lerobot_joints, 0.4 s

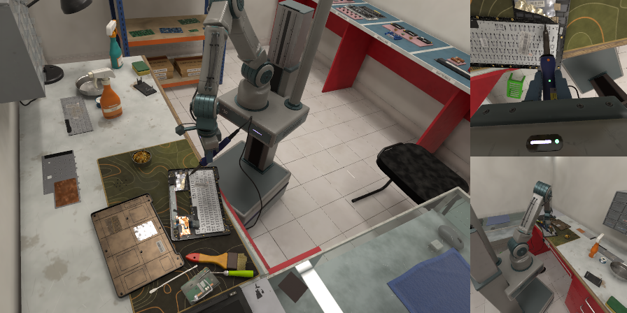R joints 11 31 35 108 -18 51 -118, 503 148 862, -8 5 -100, -49 -87 0, 20. Torso joints 434. Base. Camera 1057 639 1615, -59 -40 -71, -65 75 12
{"j1.pos": 10.9, "j2.pos": 31.5, "j3.pos": 35.4, "j4.pos": 107.9, "j5.pos": -17.5, "j6.pos": 50.5, "j7.pos": -117.6, "grip.pos": 19, "t1.pos": 434.0, "forward.pos": 0.0, "left.pos": 0.0, "turn_left.pos": 0.0}

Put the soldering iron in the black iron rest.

{"j1.pos": 14.0, "j2.pos": 29.2, "j3.pos": 35.9, "j4.pos": 112.2, "j5.pos": -16.8, "j6.pos": 48.5, "j7.pos": -119.7, "grip.pos": 1, "t1.pos": 434.1, "forward.pos": 0.0, "left.pos": 0.0, "turn_left.pos": 0.0}
